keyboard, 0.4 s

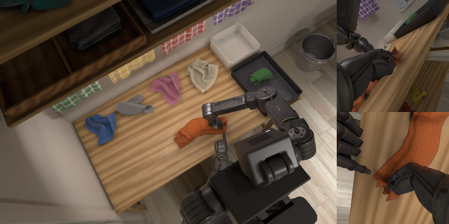R 160 1453 484, 79 62 1, -62 79 -1, 0, tips 14 35 103, 18 47 105, 3 45 105, -11 42 102, -23 43 92. L 156 1459 371, 1 93 37, -2 37 -93, 0, tips 28 -65 79, 24 -89 104, 5 -34 54, -8 -32 49, -19 -32 46. Base. Camera 2288, -9 93 36, 100 10 0

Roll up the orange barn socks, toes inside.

R> a10 f1
